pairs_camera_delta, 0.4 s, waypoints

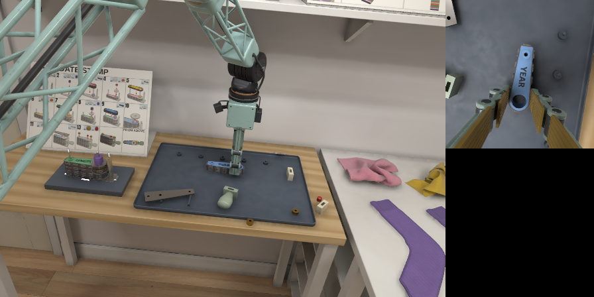R 43 52 1096, -8 85 52, 11 -51 85, 41. Base. Camera 644, 8 -85 -52

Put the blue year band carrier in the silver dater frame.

position x=-112 y=-46 z=-87 rotation rx=+0.0 ry=-0.3 rz=-0.4 grip=-11
